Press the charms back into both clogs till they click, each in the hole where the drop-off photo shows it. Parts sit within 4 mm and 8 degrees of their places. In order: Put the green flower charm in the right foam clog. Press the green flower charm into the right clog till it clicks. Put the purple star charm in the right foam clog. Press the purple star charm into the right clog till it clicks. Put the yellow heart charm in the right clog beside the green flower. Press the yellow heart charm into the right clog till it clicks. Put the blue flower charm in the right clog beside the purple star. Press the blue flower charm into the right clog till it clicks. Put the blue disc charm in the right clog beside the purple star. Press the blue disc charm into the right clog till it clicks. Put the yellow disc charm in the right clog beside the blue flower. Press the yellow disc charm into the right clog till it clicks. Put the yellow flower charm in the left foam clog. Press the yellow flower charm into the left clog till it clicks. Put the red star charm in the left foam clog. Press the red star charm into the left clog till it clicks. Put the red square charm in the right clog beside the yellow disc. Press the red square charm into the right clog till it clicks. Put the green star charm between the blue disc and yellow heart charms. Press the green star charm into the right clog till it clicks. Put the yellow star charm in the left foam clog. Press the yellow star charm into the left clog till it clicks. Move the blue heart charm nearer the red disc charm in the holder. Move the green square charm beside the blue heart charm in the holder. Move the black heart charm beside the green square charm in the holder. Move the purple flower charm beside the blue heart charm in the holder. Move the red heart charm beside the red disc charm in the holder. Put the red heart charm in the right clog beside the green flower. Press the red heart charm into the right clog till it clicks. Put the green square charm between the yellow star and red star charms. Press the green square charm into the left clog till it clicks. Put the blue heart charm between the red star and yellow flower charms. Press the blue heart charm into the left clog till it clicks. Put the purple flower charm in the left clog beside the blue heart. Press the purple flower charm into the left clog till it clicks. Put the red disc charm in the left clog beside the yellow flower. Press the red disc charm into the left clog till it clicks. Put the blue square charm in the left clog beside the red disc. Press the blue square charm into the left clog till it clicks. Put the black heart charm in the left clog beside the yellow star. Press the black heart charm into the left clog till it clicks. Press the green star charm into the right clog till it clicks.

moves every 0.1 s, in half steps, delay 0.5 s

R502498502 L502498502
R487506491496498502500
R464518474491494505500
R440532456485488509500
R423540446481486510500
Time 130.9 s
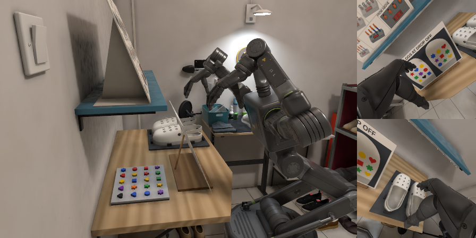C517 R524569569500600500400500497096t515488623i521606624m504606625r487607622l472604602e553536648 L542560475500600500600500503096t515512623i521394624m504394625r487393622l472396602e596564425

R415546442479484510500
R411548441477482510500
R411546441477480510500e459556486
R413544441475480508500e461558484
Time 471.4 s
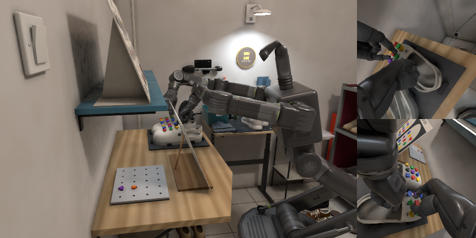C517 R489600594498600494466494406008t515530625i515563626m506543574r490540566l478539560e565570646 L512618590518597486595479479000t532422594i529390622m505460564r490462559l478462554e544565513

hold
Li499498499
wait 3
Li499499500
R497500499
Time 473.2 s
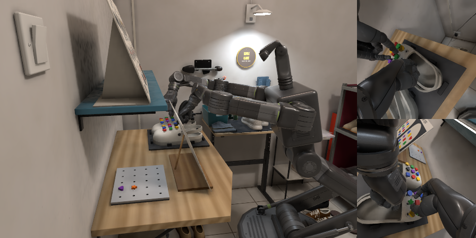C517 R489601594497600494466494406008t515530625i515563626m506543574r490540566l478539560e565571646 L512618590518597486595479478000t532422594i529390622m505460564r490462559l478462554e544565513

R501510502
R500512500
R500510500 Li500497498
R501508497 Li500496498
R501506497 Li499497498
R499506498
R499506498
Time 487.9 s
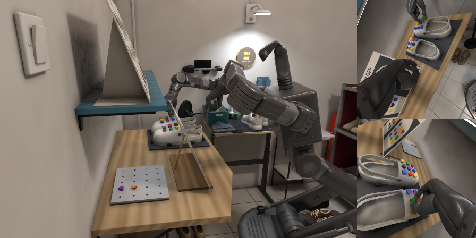C517 R488602595497600495453494412001t516534625i516558625m507544568r490542560l479541554e568572650 L546585528512597481592482466000t532422594i529390622m505460564r490462559l478462554e560548449

hold
hold
L503498501
hold
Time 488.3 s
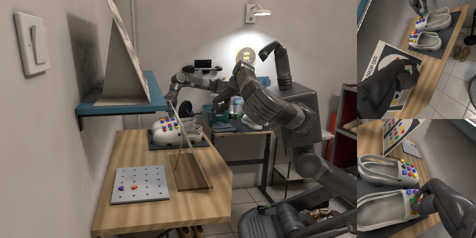C517 R488602595497600495453494412001t516534625i516558625m507544568r490542560l479541554e568572650 L550584515510598481591483463000t532422594i529390622m505460564r490462559l478462554e568552438

R504498501 L503498501
R506498500 L503498503
hold
hold
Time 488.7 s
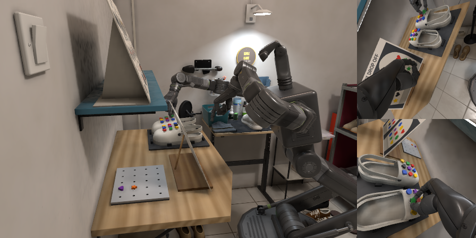C517 R488602595497600495453494412001t516534625i516558625m507544568r490542560l479541554e568572650 L550584514510598481591483463000t532422594i529390622m505460564r490462559l478462554e568552438

hold
hold
hold
hold
R501498497500498500500
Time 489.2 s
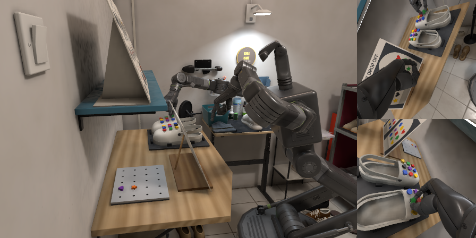C517 R489602595497600495453494412001t516534625i516558625m507544568r490542560l479541554e568572650 L550584515510598480591483463000t532422594i529390622m505460564r490462559l478462554e568552438

R501498496500494500500
R501502497
R502506499
R502508499t500506498i500496499r500499501
R502508499
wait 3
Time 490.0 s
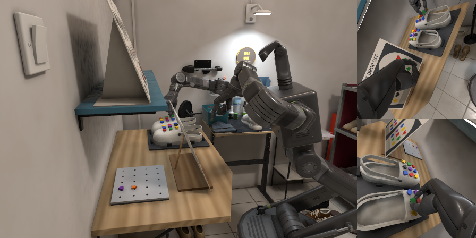C517 R488602594497600495455494411001t516534625i516558625m507544568r490542560l479541554e567572649 L550584515510598480591483463000t532422594i529390622m505460564r490462559l478462554e568552438

hold
hold
hold
R503498501t501509498i501491497
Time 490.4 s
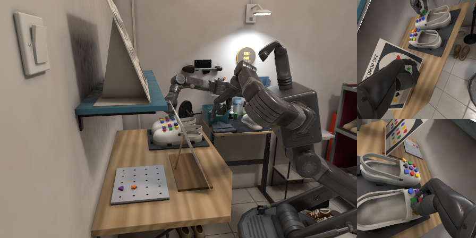C517 R488604594497600495455494411001t516535624i516558626m507544568r490541560l479541555e567573650 L551584515510598480591483463000t532422594i529390622m505460564r490462559l478462554e568552438

Rt502514496i503486495m500500499r500501498l500500499
R503500501t502515495i503484494m500501498l500500498
Rm500500497r500501497
R502502499m500500497l500501498
Rm500501497r500501498l500501498
R503502501t501516494i502482493
Rt502519493i503479492r500501499
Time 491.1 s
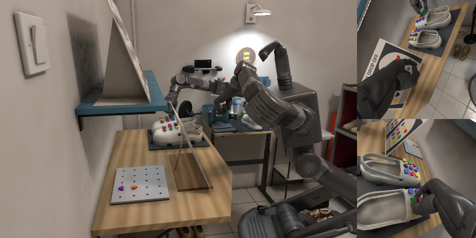C517 R488604594497600495455494411000t516536624i517558626m507544567r490542559l478541554e567573650 L550584515510598480591483463000t532422594i529390622m505460564r490462559l478462554e568552438

Rt502522491i504476490
Rt503525489i505473487
Rt503528487i505471485
R502504499t504531485i505468482
hold
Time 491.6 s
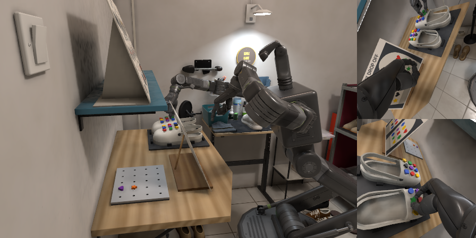C517 R488604594497600495455494411000t516536624i516558625m507545563r490543557l478542551e567573650 L551584515510598480591483463000t532422594i529390622m505460564r490462559l478462554e568552438

R503506501
Ri506469483
R501506502
hold
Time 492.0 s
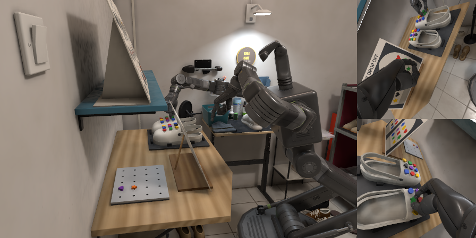C517 R488604594497600494455494411000t516537624i517557626m507545563r490543556l478542551e567574650 L551584515510598480591483463000t532422594i529390622m505460564r490462559l478462554e568552438

hold
R503508501
hold
R503510501
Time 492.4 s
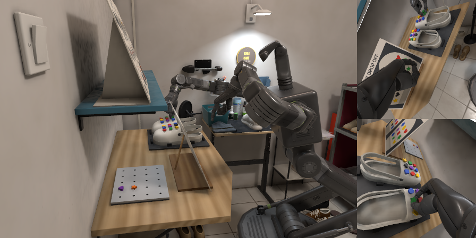C517 R488604594497600494455494411000t517537624i516557625m507545563r490543556l478542551e567574650 L551584515510598480591483463000t532422594i529390622m505460564r490462559l478462554e568552438

hold
hold
hold
R503512501
hold
R503514501
hold
hold
hold
R503516501
hold
R503518501
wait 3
R501518502
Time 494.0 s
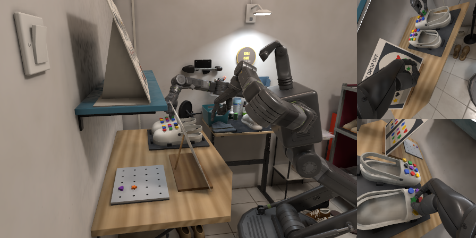C517 R488605594497600494455493411000t517537624i516557625m507545563r490543556l478542551e567574650 L551584515510598481591483463000t532422594i529390622m505460564r490462559l478462554e567552438

R501520502
hold
R503520503
hold
